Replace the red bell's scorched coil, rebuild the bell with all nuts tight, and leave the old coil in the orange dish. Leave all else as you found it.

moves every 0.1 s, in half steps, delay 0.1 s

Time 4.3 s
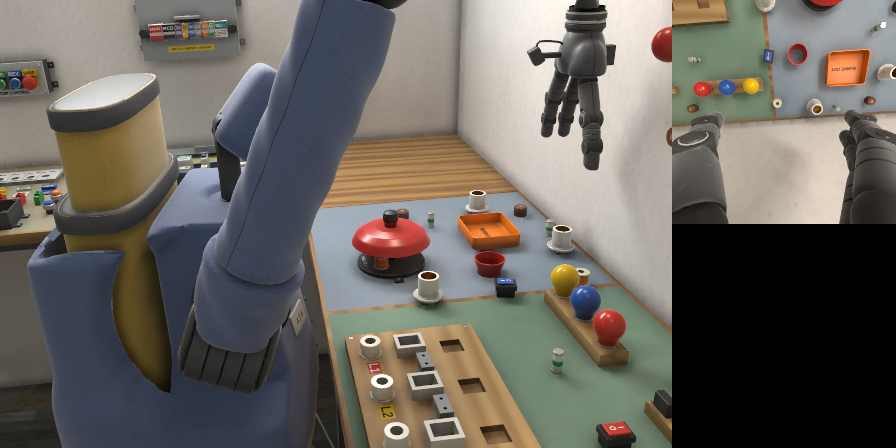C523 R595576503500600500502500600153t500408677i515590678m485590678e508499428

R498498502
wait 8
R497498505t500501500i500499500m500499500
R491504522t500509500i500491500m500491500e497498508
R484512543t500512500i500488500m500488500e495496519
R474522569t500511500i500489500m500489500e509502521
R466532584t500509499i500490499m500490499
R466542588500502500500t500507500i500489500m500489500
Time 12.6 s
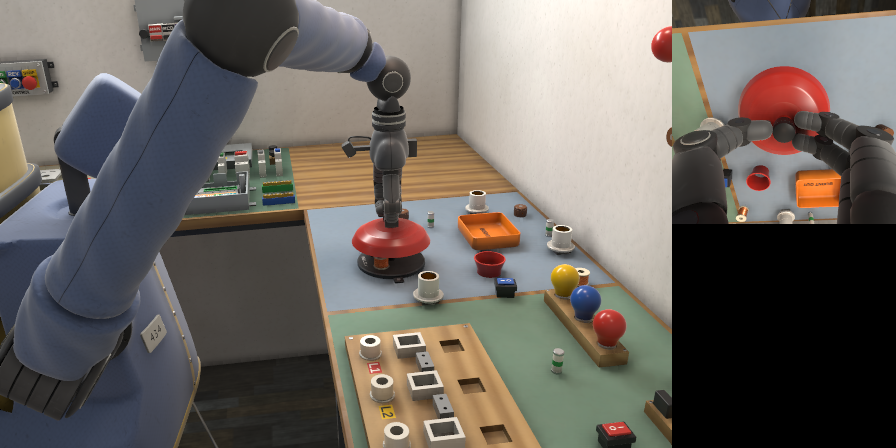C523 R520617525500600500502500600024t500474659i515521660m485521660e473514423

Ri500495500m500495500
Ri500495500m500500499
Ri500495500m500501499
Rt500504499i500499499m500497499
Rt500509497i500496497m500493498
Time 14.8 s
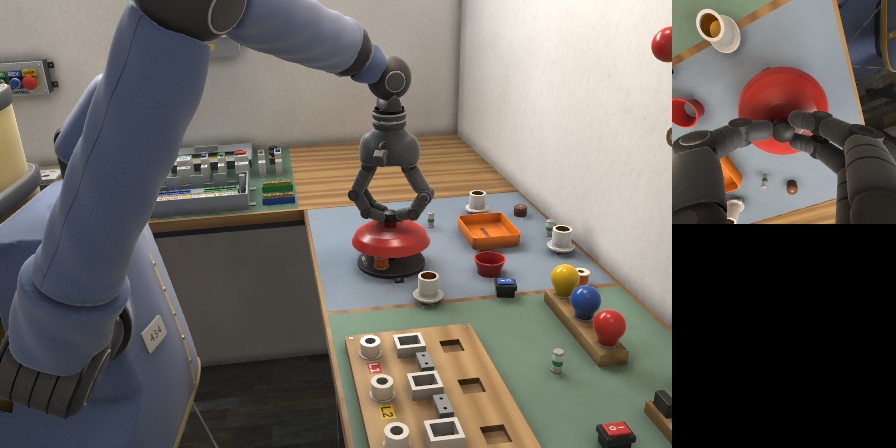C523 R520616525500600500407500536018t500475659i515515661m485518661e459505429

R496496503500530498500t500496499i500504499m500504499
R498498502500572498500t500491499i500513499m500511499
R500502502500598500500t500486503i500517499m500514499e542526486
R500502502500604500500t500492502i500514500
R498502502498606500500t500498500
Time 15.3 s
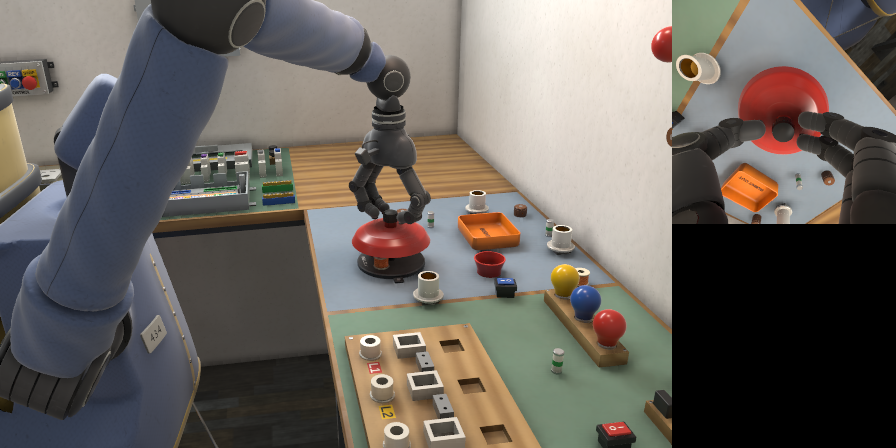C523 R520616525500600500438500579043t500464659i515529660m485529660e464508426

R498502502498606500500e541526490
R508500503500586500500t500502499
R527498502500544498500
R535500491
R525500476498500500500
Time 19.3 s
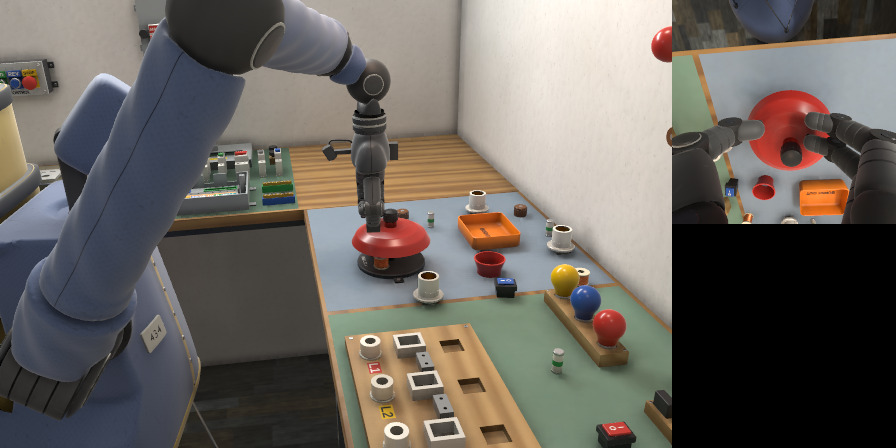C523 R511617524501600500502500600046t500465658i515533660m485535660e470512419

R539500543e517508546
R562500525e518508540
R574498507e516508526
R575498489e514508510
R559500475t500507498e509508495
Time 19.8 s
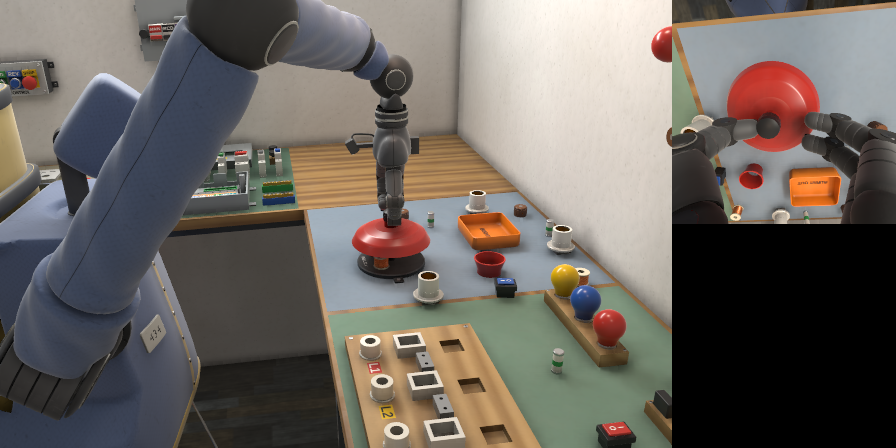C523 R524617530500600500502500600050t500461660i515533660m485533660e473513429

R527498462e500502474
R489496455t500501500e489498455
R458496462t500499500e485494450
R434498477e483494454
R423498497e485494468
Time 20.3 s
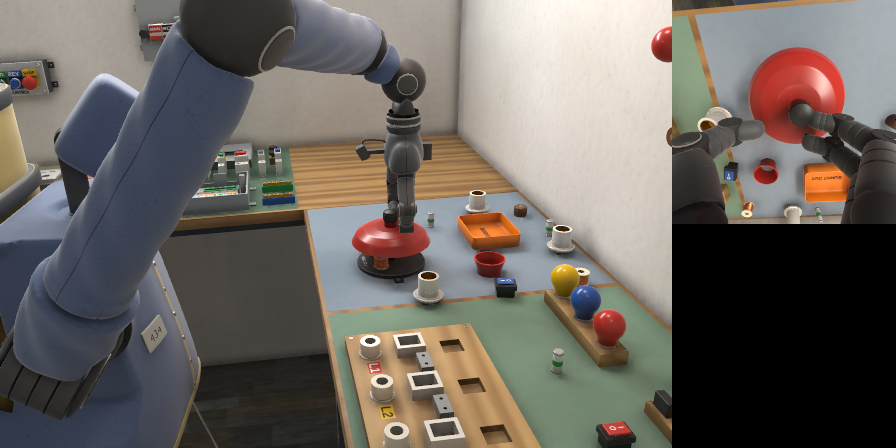C523 R525617520500600500502500600049t500465658i515540662m485533660e472513422

R423498513i500492498e490496485
R438498529i500497499e499498506
R466500543m500494498e508500527
R503500548m500498499e514504540
R539500543e517508546
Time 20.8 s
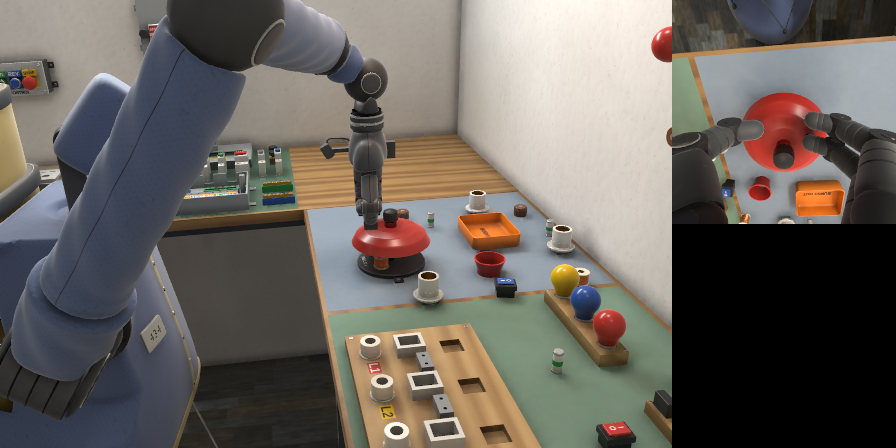C523 R511617526500600499502501600047t500465658i515533660m485534660e470512421

R563498527e518510540
R574498507e516508528
R573498489e514508510
R559500473t500508498e507506495
R534498469t500503500e502502484
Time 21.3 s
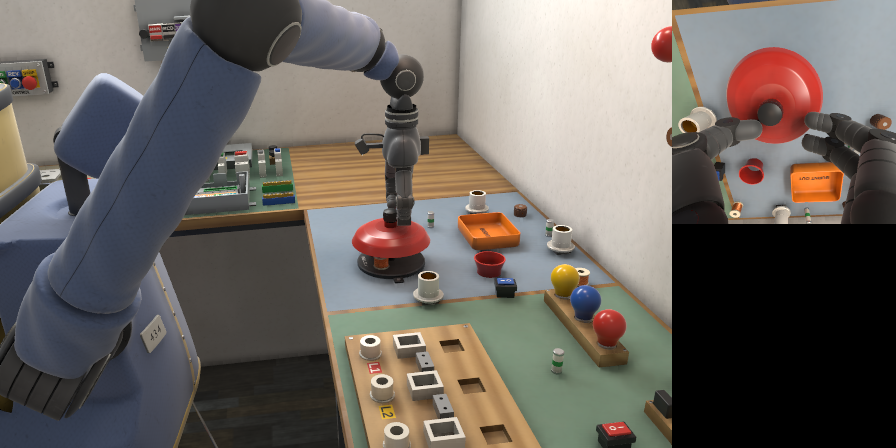C523 R528617529499600500502500600048t500463659i515533660m485533660e473514430

R511496480t500501500e500500486
hold
R498498502
hold
R491498493
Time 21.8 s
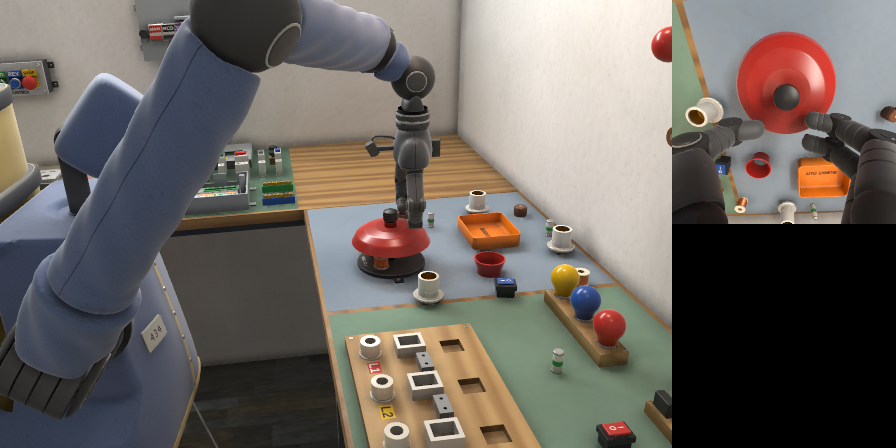C523 R531617525500600500502500600046t500465658i515533660m485533660e473514428

R476498475
R455498468
R434498477e485496454
R423498497e483494468
R423498513i500492498e490496485
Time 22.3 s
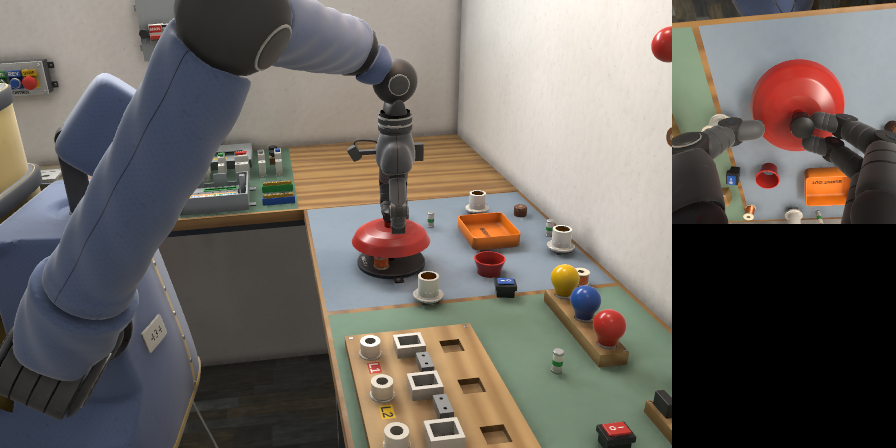C523 R521617520500600500502500600049t500465658i515539661m485535660e471513420

R438498531e499498506
R468500543i500499500m500494499e506500525
R503500548m500498500
R539500543i500501500
R563498527
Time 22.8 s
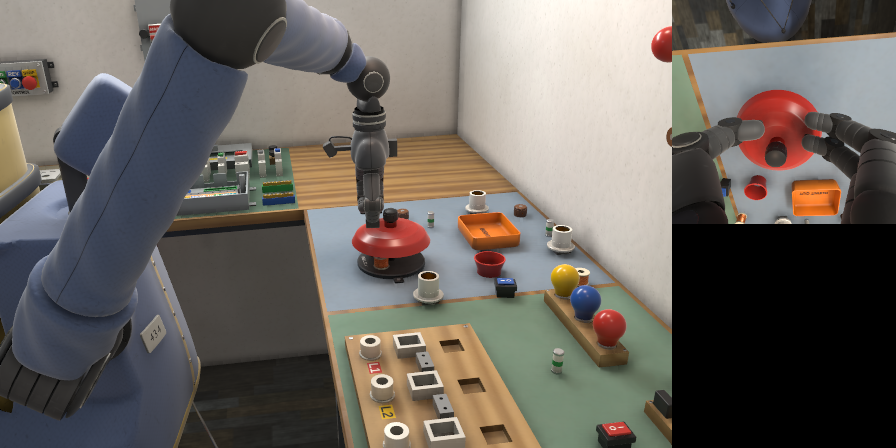C523 R513617529500600499502501600046t500465658i515533660m485533660e470512424

R574498507m500501500e516508526
R573496489e510506511
R557500474t500507498e507506495
R527498460e500502474
R491496455t500501500e491498455
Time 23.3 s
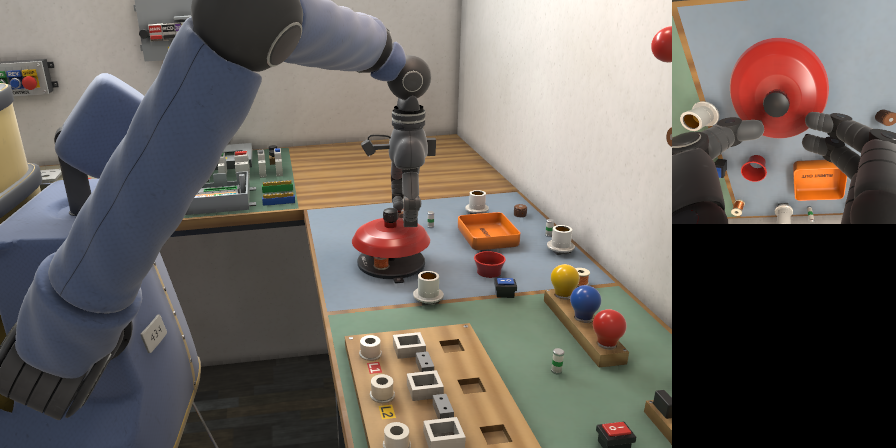C523 R530617526499600500502500600046t500465658i515534660m485534660e473514430

R458496462t500499500e485496450
R432498478e484494456
R421498497e486494470
R423498515i500492498e490496485
R438500531m500494499e497498507
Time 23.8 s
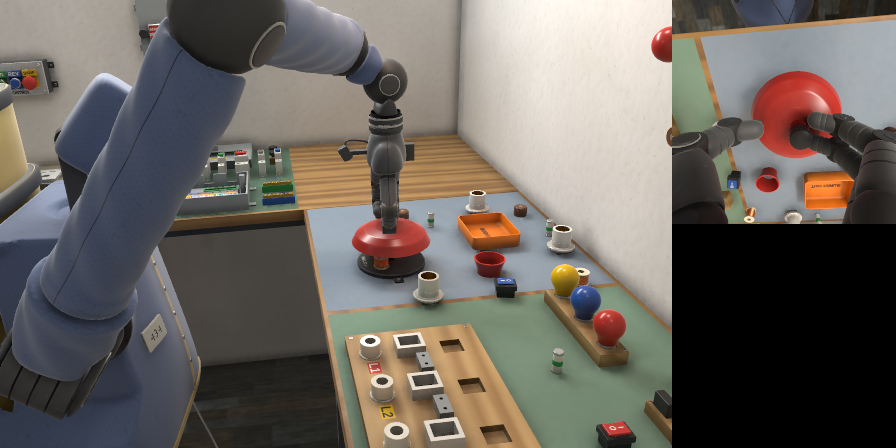C523 R517617521501600500502500600051t500465658i515536660m485540661e470512419

R468500543i500499500m500493499e506500527
R505500548m500498500e514504540
R539500543e519508546
R563498527e518508540
R574498506e516508528
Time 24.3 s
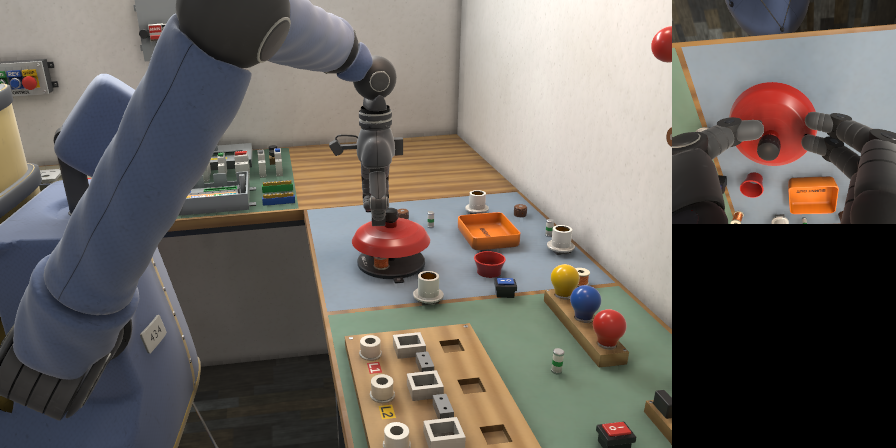C523 R516617530500600499502501600047t500464658i515534660m485533660e470512427

R573496489t500504500e514508510
R559498473t500507499e509506495
R527498460e498502474
R489496455t500501500e489498455
R458496464e485496450
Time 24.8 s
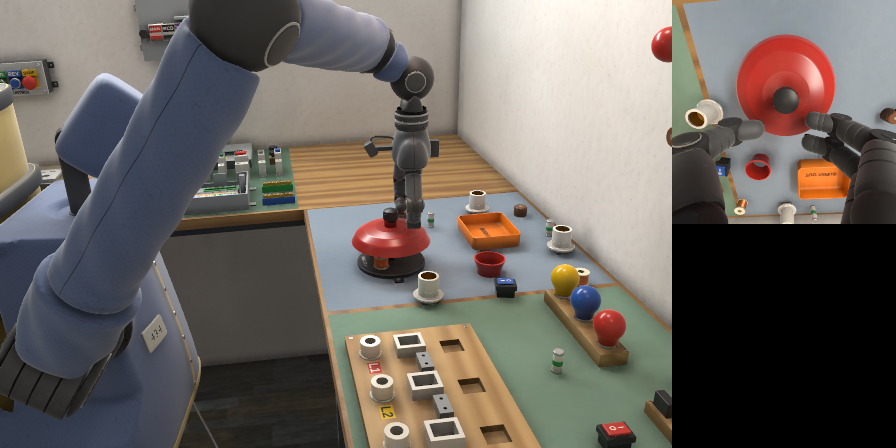C523 R530617524500600500502500600046t500465659i515534660m485533660e473513428

R434498479t500499500e484494456
R423500497e485494468
R423500513i500492499e492496485
R438500529i500497500e499498506
R468500543i500499500m500494499e508500527
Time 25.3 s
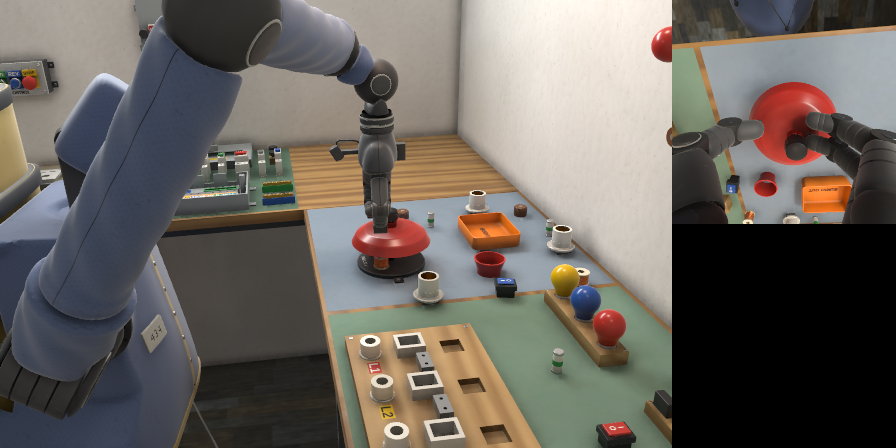C523 R513617522501600500502500600048t500465659i515534660m485536661e469512419

R503498548m500498500e514504540
R539500543e519508546
R561500528e518508540
R574498506m500501500e516508528
R555496488t500503500i500495500m500495500e510506503
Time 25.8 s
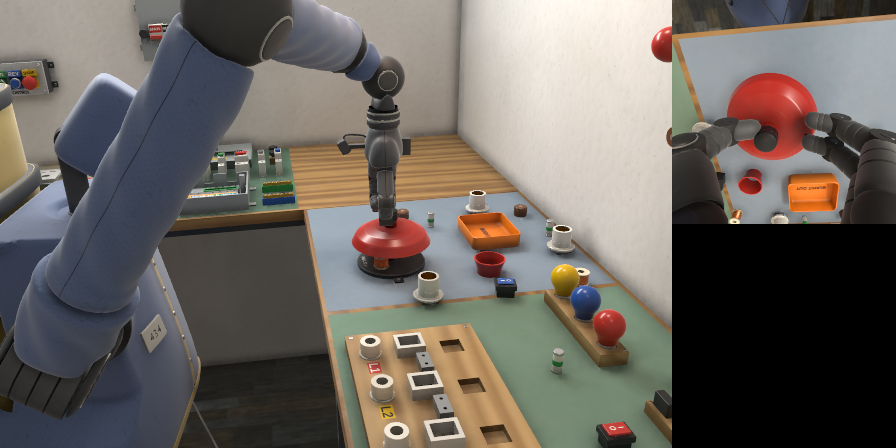C523 R520617530500600499502501600053t500458660i515533660m485533660e471512429

R502500475e498502472
R465498471i500495500m500495500e488496457
R469494480t500501500i500499500m500500499
Rt500504498i500499499m500499499
Rt500505499i500498500m500498500
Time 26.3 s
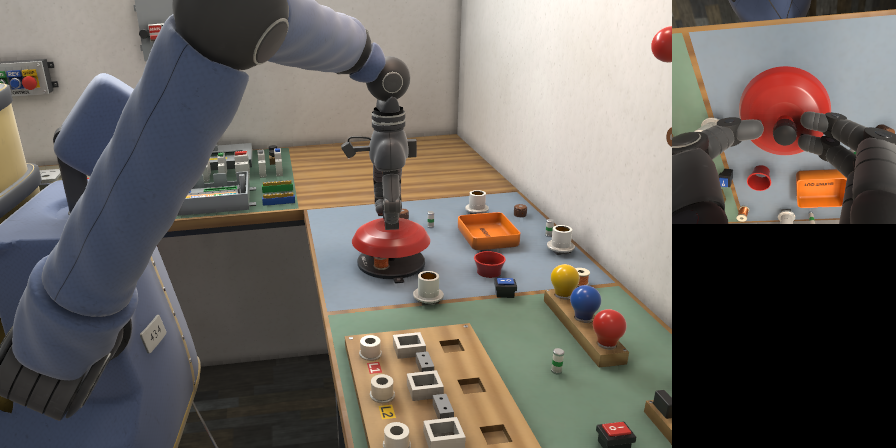C523 R520617525500600500502500600042t500464659i515529660m485529660e470512424

hold
Ri500500501m500501500
Rt500502500i500499500m500499500
R498492502t500504500i500496500m500496500
R498484502t500505500i500495500
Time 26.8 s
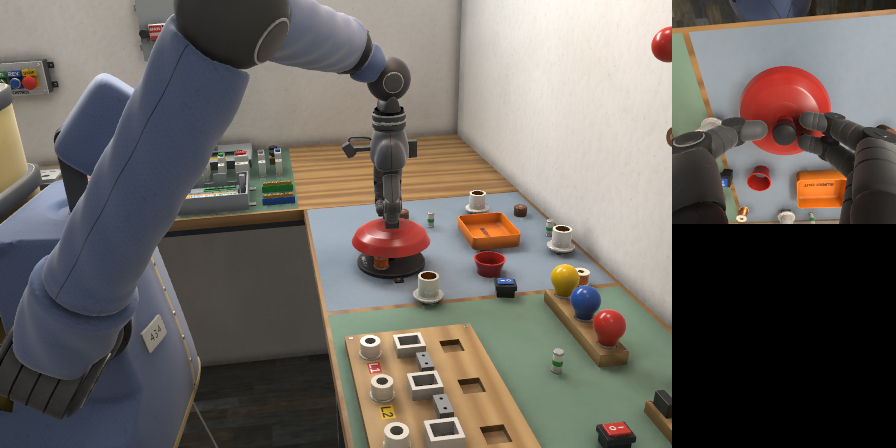C523 R520617525500600500502500600036t500469658i515527660m485528660e470512424

R498482502t500505500i500495500m500495500
Rt500504500i500495500m500495500
Rt500503500i500495500m500495500
Rt500503500i500495500m500495500
Rt500503500i500495500m500495500
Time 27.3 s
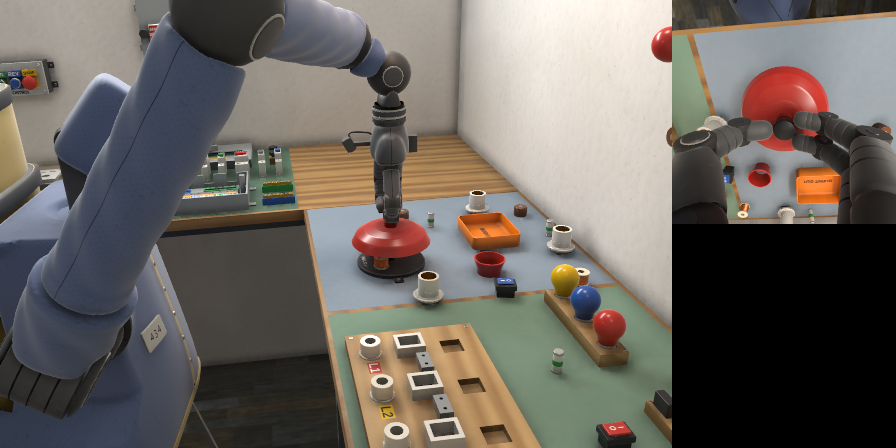C523 R520614525500600500502500600022t500475658i515520660m485520660e469511425

Rt500504500i500495500m500495500
Rt500499500i500495500m500500501
Rt500502499i500498499m500498499
Rt500506497i500496497m500495497
Rt500510495i500494496m500492496
R498498502500474500500t500506497i500496497m500495497
R498498502500432500500e477484507
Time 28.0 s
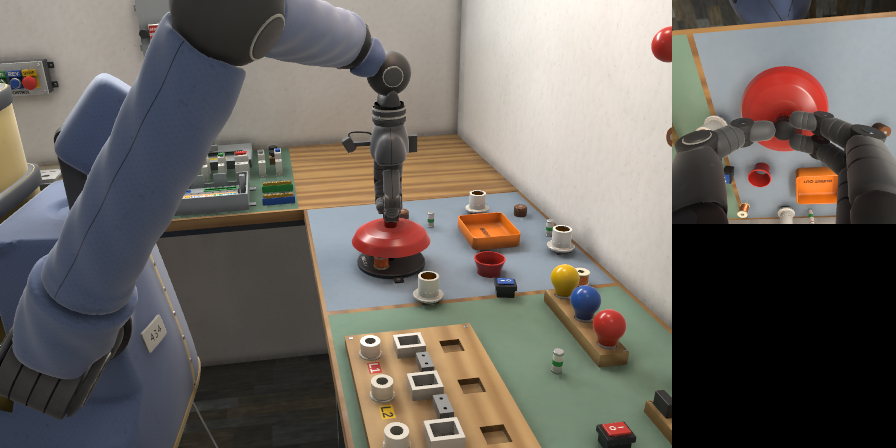C523 R520614525500600500500500600016t500478658i515516660m485517660e469511425

R498498500500404500500m500494497
R496496501500394500500t500507497i500495497e462476514
R498498500500394502500t500508496i500494497m500492496
R498498500500394500500t500509496i500492497m500491496e460476520
R498496500500396500500
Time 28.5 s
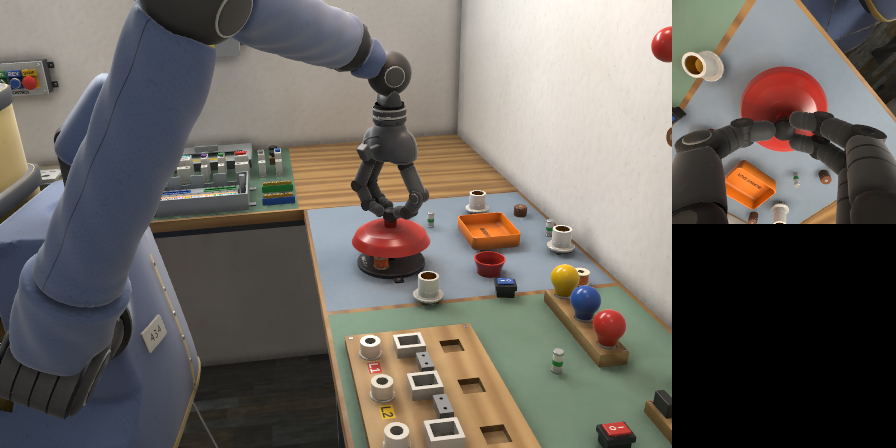C523 R520614525500600500422500563016t500478658i515515659m485517660e461506428

R498498500500396500500e459478522
R498498500500394500500
R498498500500392500500
R498498500500390500500e457480526
R498498500500388500500
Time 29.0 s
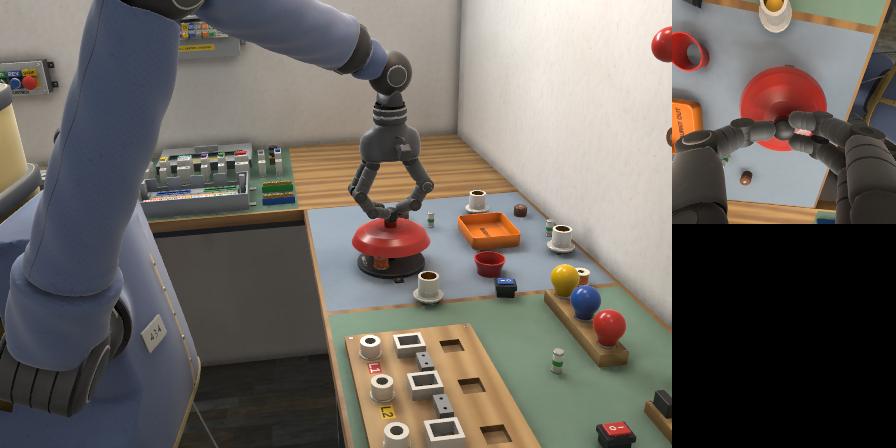C523 R521614525499600500405499470015t500478658i515515660m485517660e450500434

R498498500500388500500
R500498500502390500500e460486530
R498498502502390500500
R498498502500390500500
R498498502500388500500
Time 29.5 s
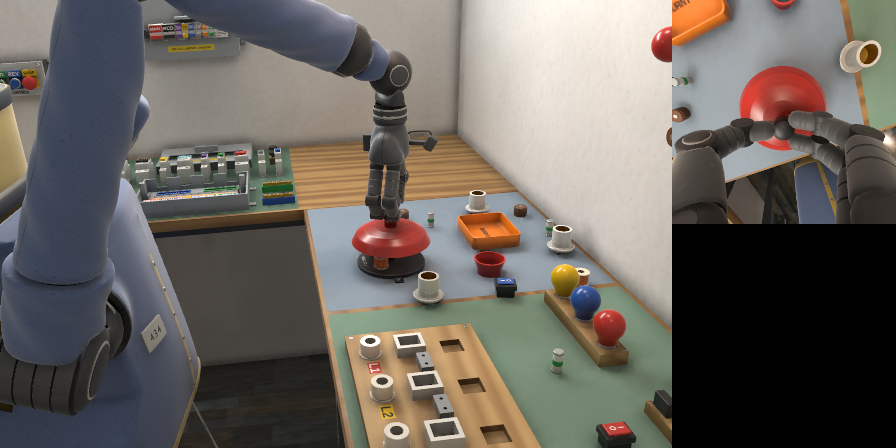C523 R521614525500600500476500403015t500478658i515515660m485517660e438495443

R498496502500390500500e461490540
R498494500500404500500
R498494500500444500500
R500494500e509502491
R498494500e519504481
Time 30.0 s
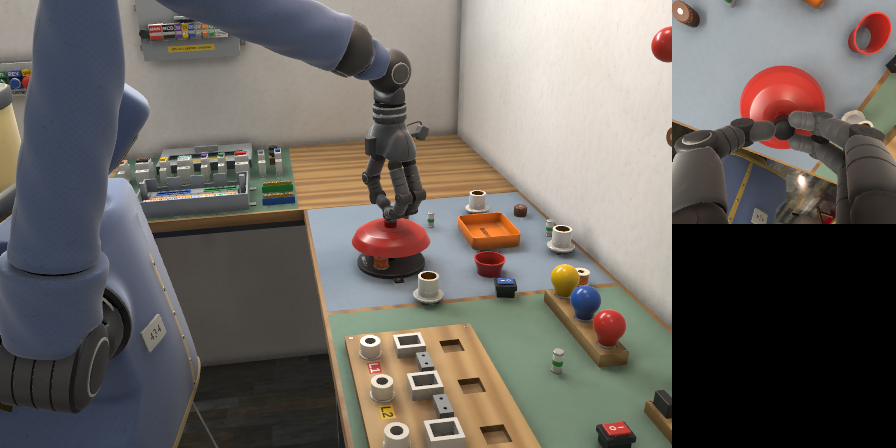C523 R521614525500600499550499413015t500478658i515515660m485517661e429493452

R498494500e516504484
R498494502500500500500e509502493
Rm500490495e506502499
hold
hold
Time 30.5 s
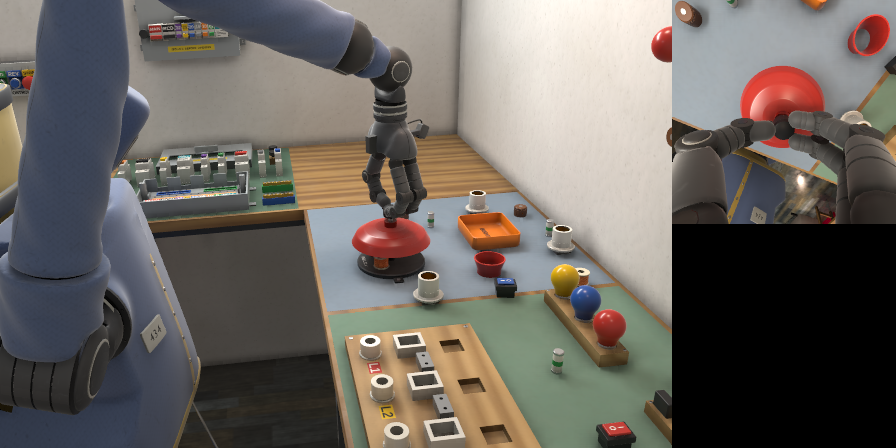C523 R521613525500600500550500413015t500478658i515514660m485517661e431494448

R498496502
R498490500e512502486
R497470496e515502467
R500454488500504500500e518502455
R501462476500526500500e536510438
R503482463500552500500e560520423
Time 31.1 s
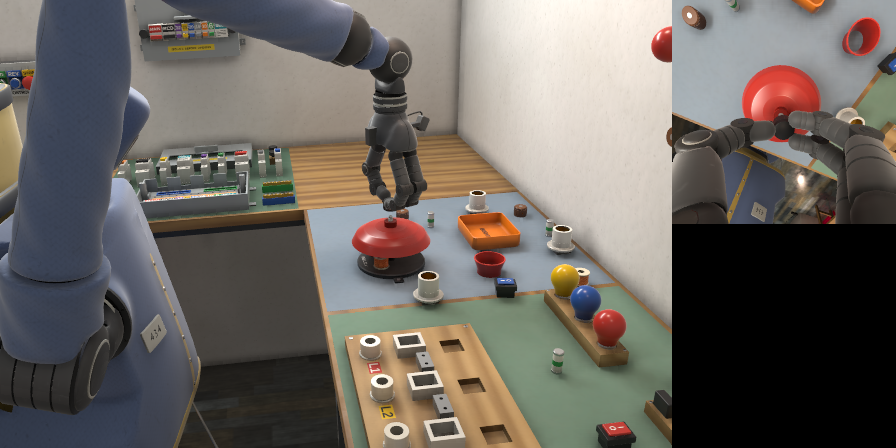C523 R521607524500600500549500413015t500478658i515514660m485517661e433494442

R505494453500564500500e572530413
R504498445498568500500e576536412
R504500443498568500500e578544414
R504500443498568500500e575548416
R504500441498568500500e551538432
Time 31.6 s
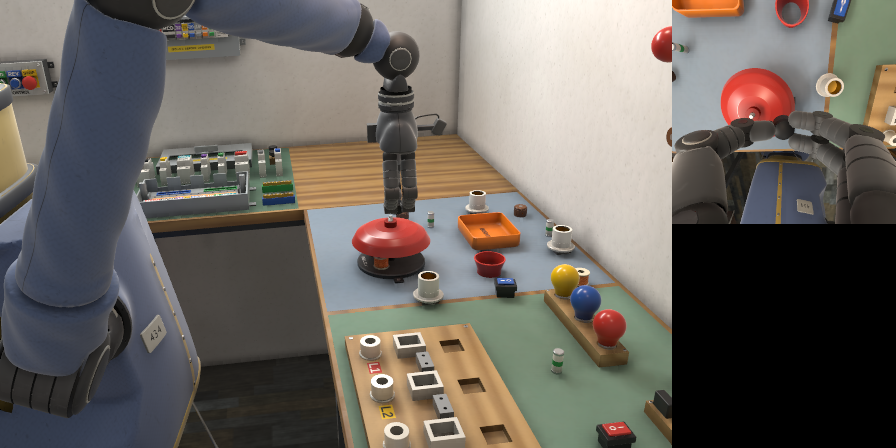C523 R523605510500600501496501400015t500478658i515514660m485517661e451502418

R504498441498568500500
R504498443498568500500
R504498443498568500500
R506500441498568500500
R504498441498568500500e496510460
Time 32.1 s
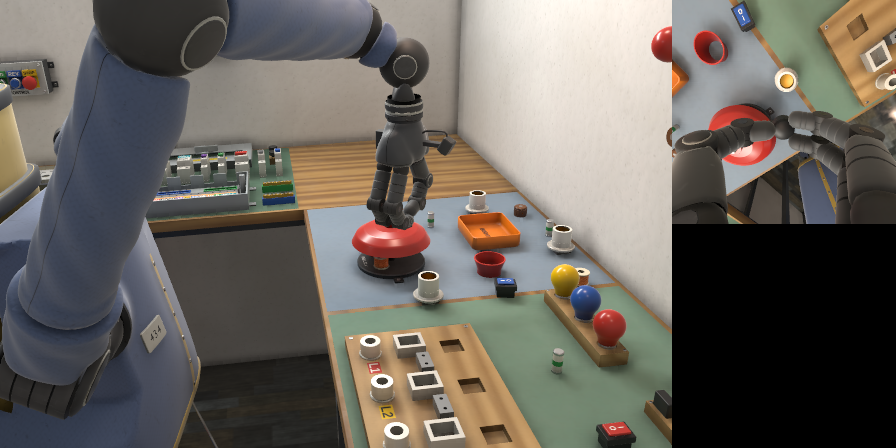C523 R524605494500600501438501422015t500478658i515514660m485517661e458509401

R504498443498568500500e487504466
R502500447498566500500e491508467
R503510453498564500500e503518463
R502524459498558500500e515524462
R502554471498536500500e527532462
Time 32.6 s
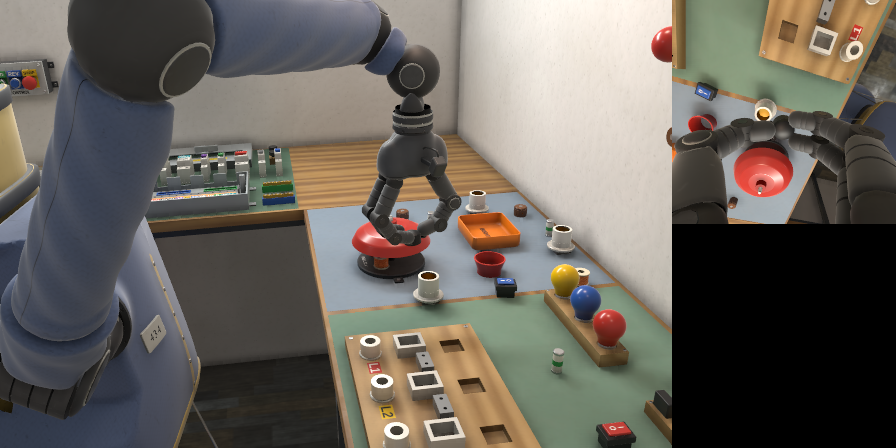C523 R526606479500600501404500473015t500478658i515514660m485517661e456513389

R499586482e539540464
R501604492e548546471
R498602498i500494497m500490494e549544477
R496582503e544540482
R496558503e542542480
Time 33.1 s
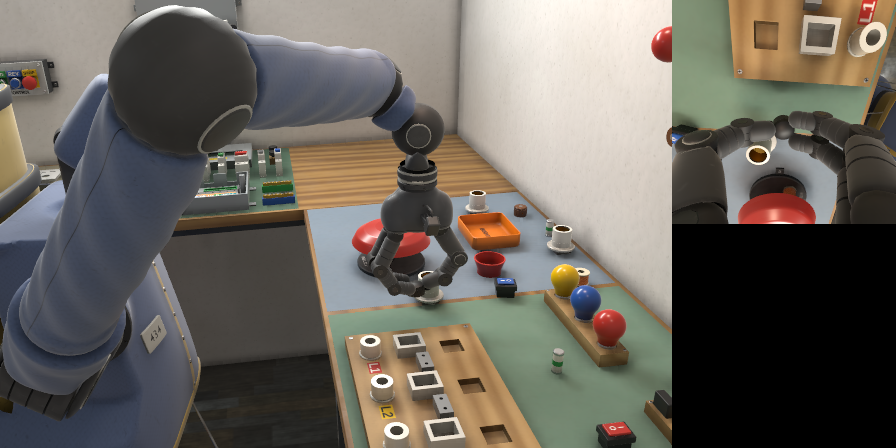C523 R526629474500600500401500489015t500478658i515514660m485517661e466523382

R498536500
R500522500
R498510502
hold
R498504502
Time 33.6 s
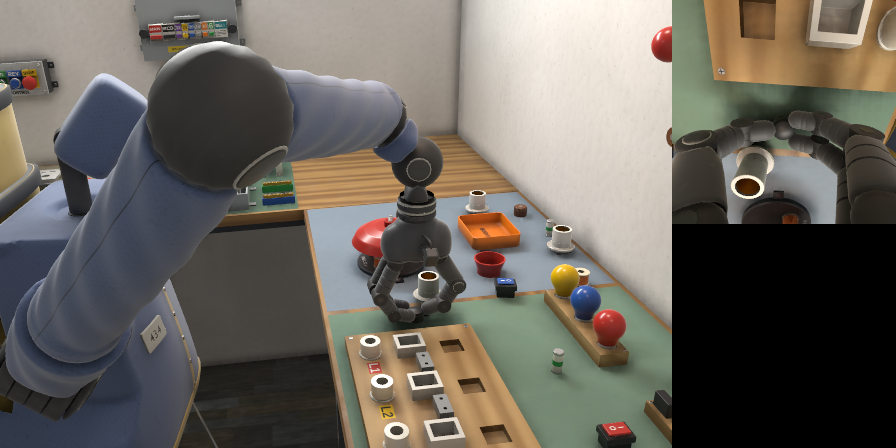C523 R526638474500600500401500488015t500478658i515515660m485516660e473529379

hold
hold
hold
Rt500505498i500497498m500495497
R498500502t500500501i500499500m500499500
R498498502t500498500i500502500m500501500
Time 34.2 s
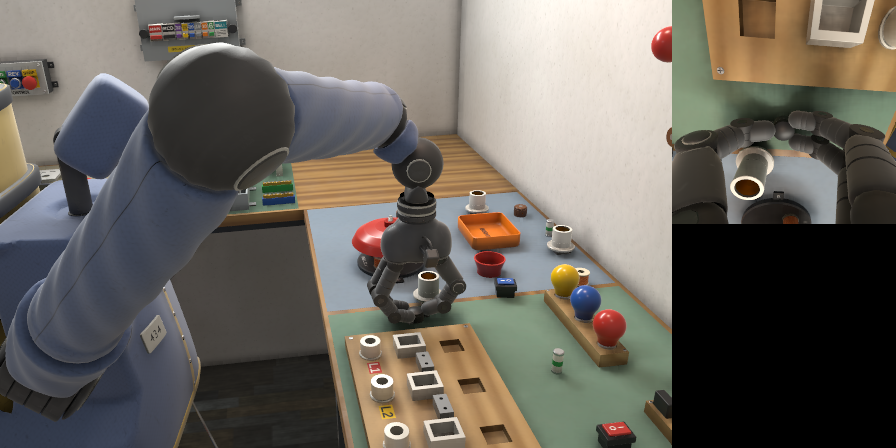C523 R526639474500600500401500488015t500478658i515515660m485517660e473529379

R498496502t500497500i500503500m500503500
R496492501t500496500i500504500m500504500
R496482501t500492501i500512500m500510500
R498462502t500493500i500512500m500510500
R499442504t500496500
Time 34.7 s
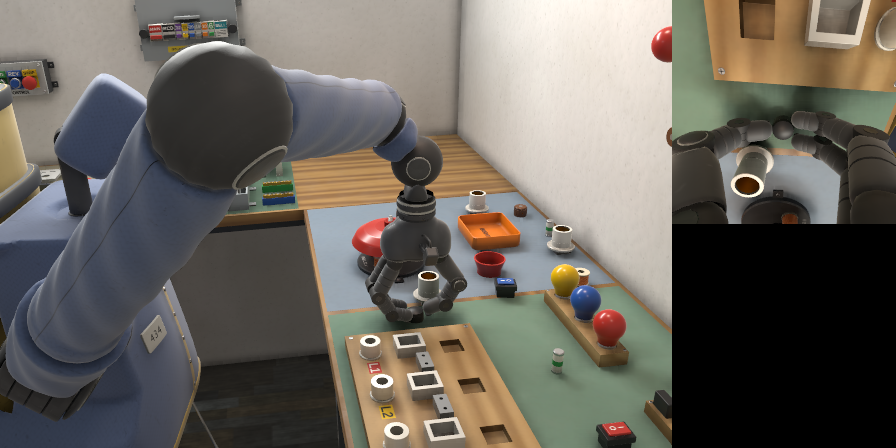C523 R526637474500600500401500488025t500473658i515519660m485522660e472528379

R497420510e467468513
R497408519t500497500i500496500m500495500e463460526
R496414543t500506500m500495500e476462544
R494432568m500495500e494468559
R493460588t500506499i500500499m500500499e512478569
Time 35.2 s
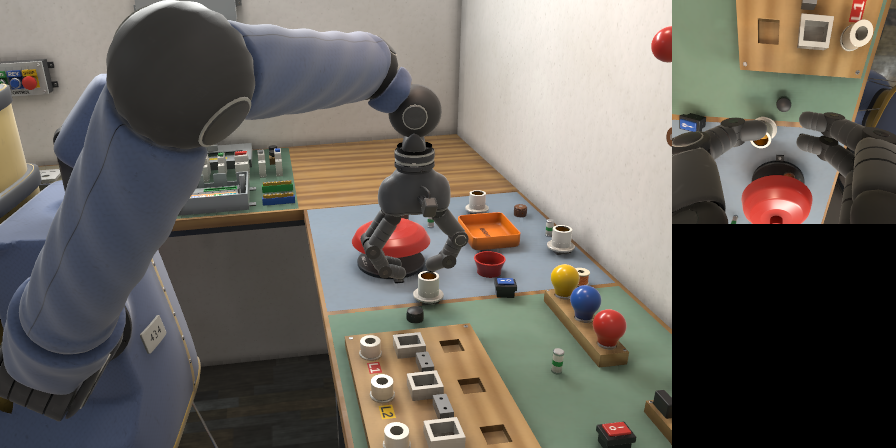C523 R526617478500600501401500488035t500469658i515526660m485526660e464520385

R490482598t500502500i500499500m500499500e524486571
R489496603t500500499i500498499m500498499e531494572
R489498603t500503498i500495498m500495498e531498572
R489498603t500501500i500499500m500499500e529500575
R488498601t500504499i500497499m500497499e525500573
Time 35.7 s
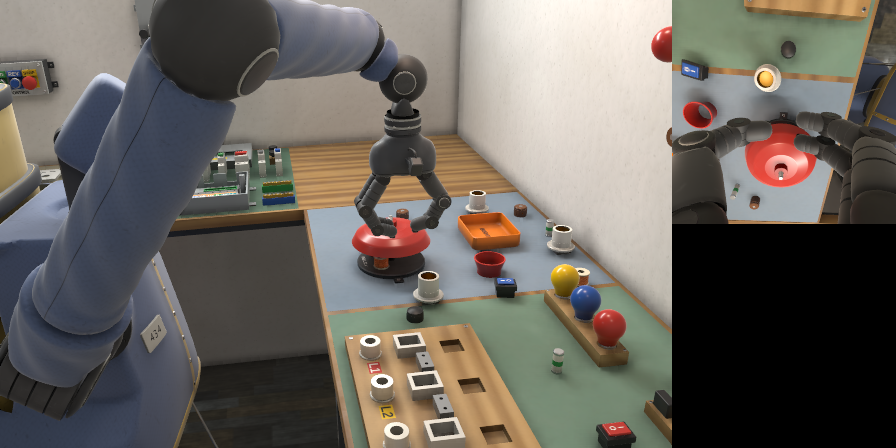C523 R524612503500600499401500488025t500475657i515522659m485523659e470515405

R491500588t500499502i500502502m500502502
R492502572i500502501m500502501
R495508547
R496512527
R495512511
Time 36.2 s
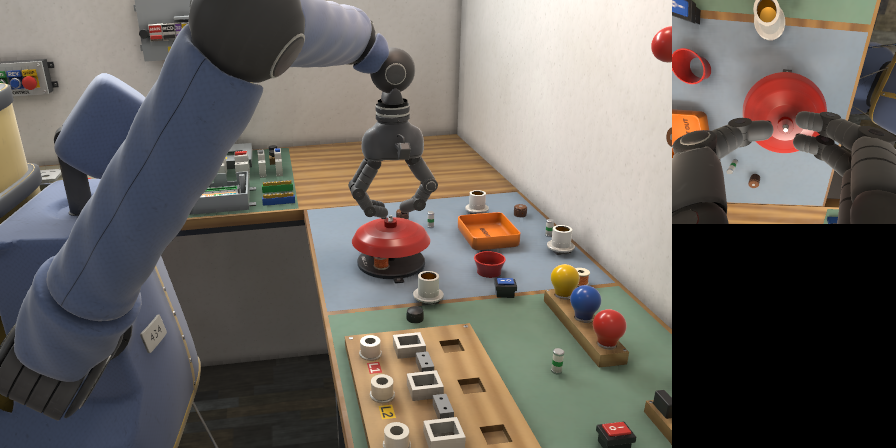C523 R522613524500600499401500488025t500476659i515523660m485523660e475515422

R497508505
hold
hold
hold
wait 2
R500506500
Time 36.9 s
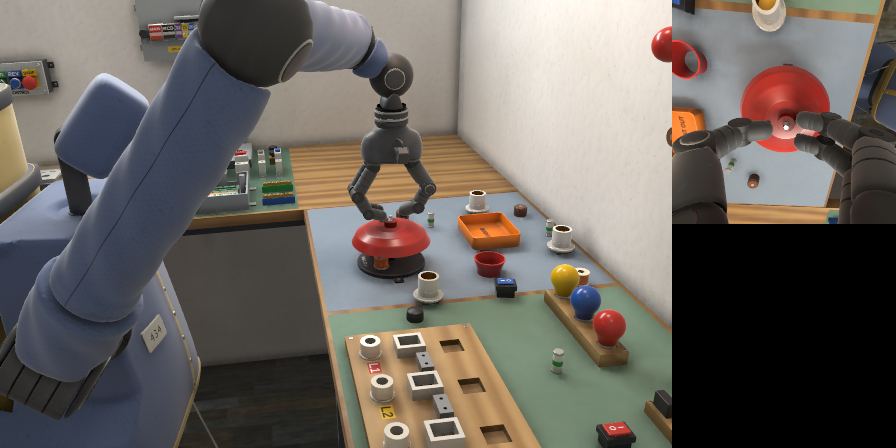C523 R521615525500600500401500488026t500475659i515523660m485523660e476516422

R502512500
R502512500
R500506502500500498500
R498502502
hold
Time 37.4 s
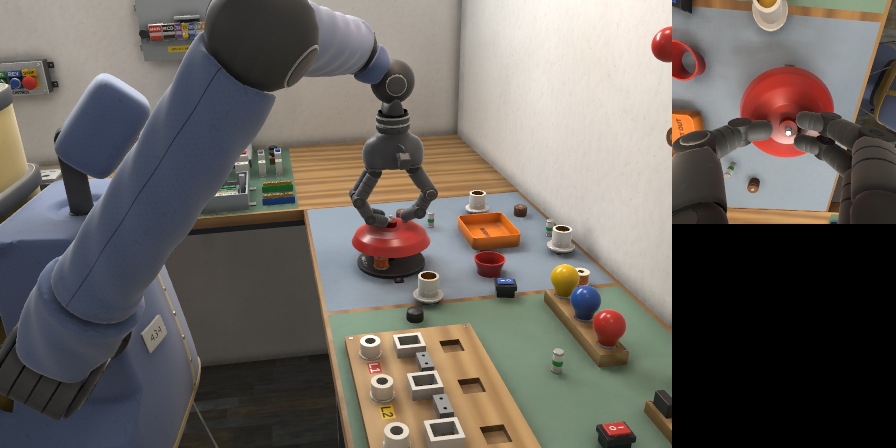C523 R522618525500600500401500488026t500475659i515523660m485523660e478518422

hold
Rt500503500i500496500m500496500
Rt500503499i500498499m500498499
Rt500503500i500497500m500497500
Rt500503499i500499499m500498499
Rt500505497i500496498m500496498
Rt500508496i500494497m500493497
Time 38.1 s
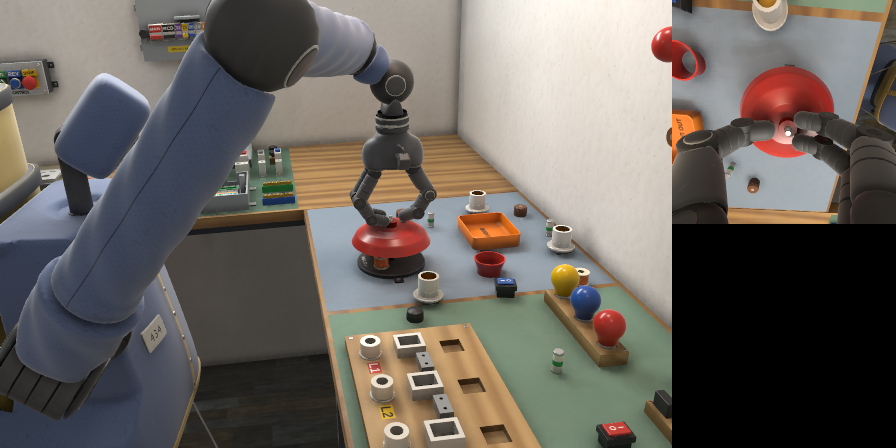C523 R522618525500600500401500488020t500479658i515520659m485521660e478518422

hold
Rt500496503i500502502m500500501
Ri500504503
Rt500494503
Rm500501501
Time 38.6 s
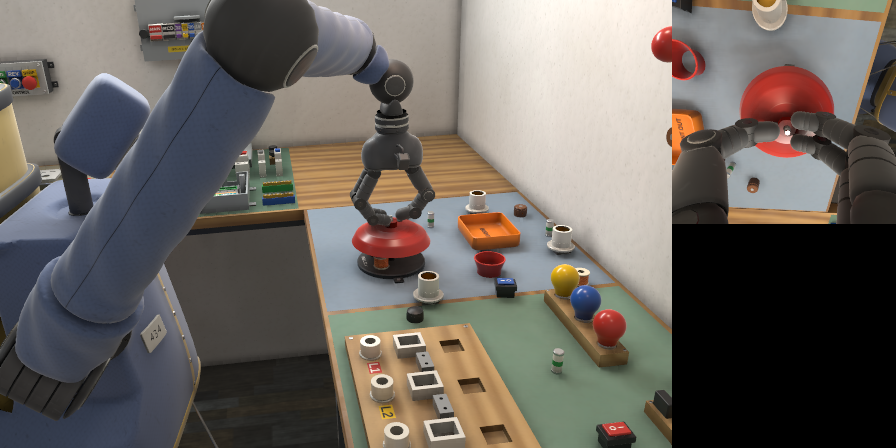C523 R522618525501600500401501488015t500482657i515518659m485519660e478518422

hold
hold
R496500503
Rm500499499
R498500502
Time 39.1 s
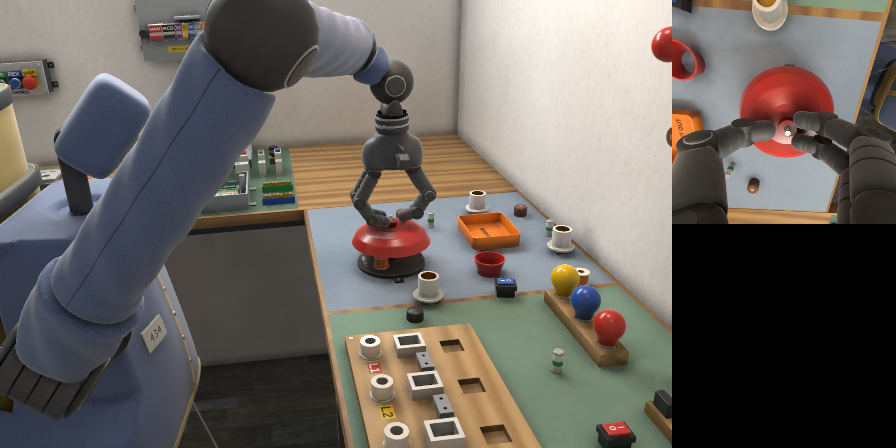C523 R522618525501600500401501488019t500479658i515520660m485520661e478518422

R498500500
R498502500
Rt500505500i500495500m500495500
Rm500500501
Ri500495500m500501500
Rt500498500i500495500m500501499
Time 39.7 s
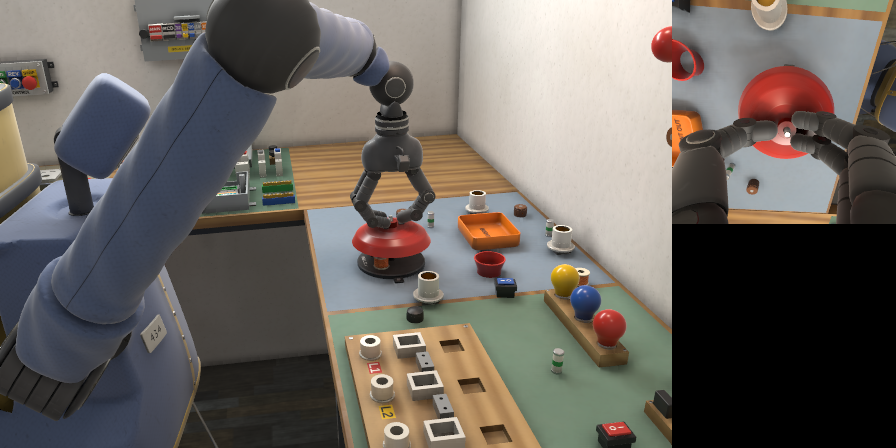C523 R522619525500600500401501488014t500482658i515517660m485519661e478518422

Ri500495500
R498500502i500495500
Ri500495499
Ri500494499
Rt500503499i500498499m500499500
